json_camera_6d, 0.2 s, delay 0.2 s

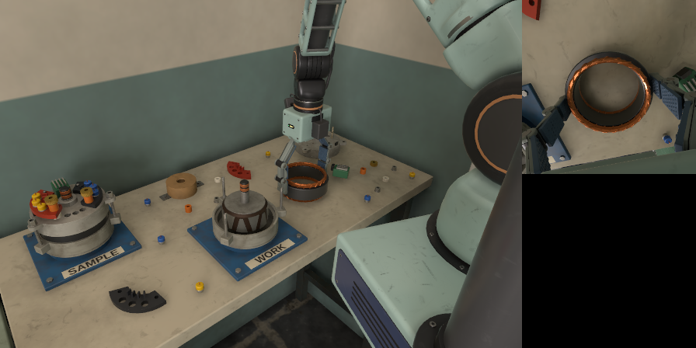R 101 13 912, 0 86 52, 77 -33 54, 119. Base. Camera 513, 0 -86 -52
{"arm": {"position": [0.101, 0.013, 0.912], "rotation": [-0.633, -0.401, 0.662, 0.774, -0.329, 0.541], "gripper": 0.119}, "base": [0.000, 0.000, 0.000]}

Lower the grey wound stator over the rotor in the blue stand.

{"arm": {"position": [0.099, 0.002, 0.901], "rotation": [-0.633, -0.401, 0.662, 0.774, -0.330, 0.541], "gripper": 0.110}, "base": [0.000, 0.000, 0.000]}
